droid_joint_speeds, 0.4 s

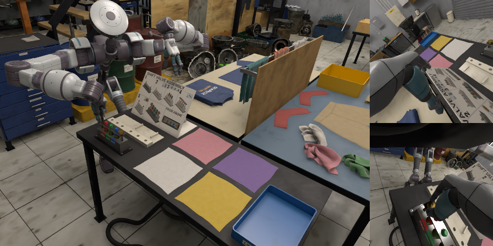R joints 137 54 -100 97 133 -96 -101, 645 -261 132, 0 0 -100, -82 58 0, 7, tips 22 40 152, 23 82 154, 9 54 83. L joints 138 57 -67 124 80 -99 64, 637 192 344, 0 0 -100, -100 0 0, 119, tips 22 14 152, 30 -130 154, 6 -130 154. Torso joints 283. Base. Camera 1962 -605 941, -69 48 -53, 54 84 5

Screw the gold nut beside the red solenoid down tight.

[0.02, 0.06, -0.03, 0.03, 0.03, 0.18, 0.23, 1.00, 0.000, 0.005, 0.000, 0.001, -0.007, -0.002, 0.000, 0.003, -0.007, 0.00, 0.00, 0.00, 0.00, 0.00, 0.00, 0.00, 0.00, 0.000, 0.000, 0.000, 0.000, 0.000, 0.000, 0.000, 0.000, 0.000, 0.001, 0.000, 0.000, 0.000]
